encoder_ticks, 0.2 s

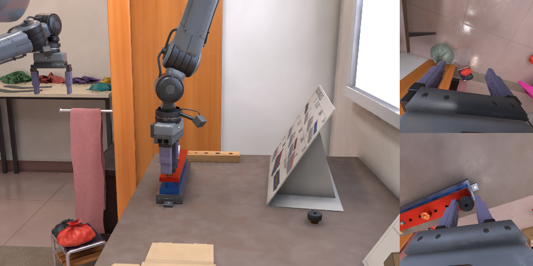R joints 16 98 -91 124 -17 -24 25, 103 -459 99, 0 1 -100, -95 31 0, 41. L joints 26 -13 -43 86 21 -115 24, 457 -76 249, 0 0 -100, 0 100 0, 94. Torso joints 559. Base. Camera -973 -479 466, 97 -5 -25, -5 -100 0
2231,3164,1016,3453,1856,1774,2336,41,2347,1902,1561,3026,2291,737,2323,94,559,0,0,2048

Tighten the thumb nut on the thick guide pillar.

2212,3163,1032,3455,1861,1767,2041,41,2347,1902,1561,3025,2291,737,2322,94,559,0,0,2048
